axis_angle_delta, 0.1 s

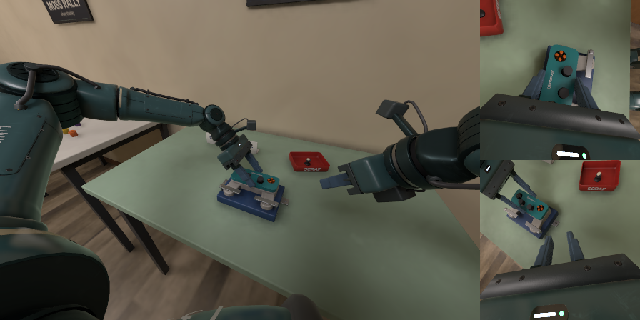R 406 -82 161, 48 40 -78, 61 -79 -3, 28. L 476 99 69, -7 -65 -76, -99 11 -1, 56. Base. Head 18 35. Camera 111 27 390, 78 25 -58, 31 -95 0

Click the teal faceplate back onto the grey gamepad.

right position: 0.1 0.0 0.0; rotation: 0.44 0.59 0.68 0.2
left position: 0.1 0.0 -0.1; rotation: 1.00 0.06 0.01 1.6; gripper: 4.7
base: 0.0 0.0 0.0
